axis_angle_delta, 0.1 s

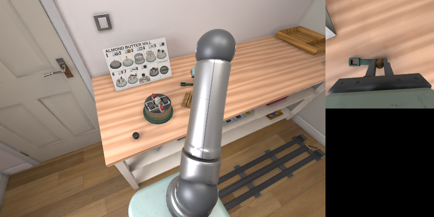R 581 -369 35, 34 -10 -93, -29 -96 0, 20. Camera 3 119 628, 58 -25 -77, -40 -92 0

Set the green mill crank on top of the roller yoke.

position: -0.4 0.8 2.8; rotation: -0.04 -0.06 1.00 1.3; gripper: 0.0
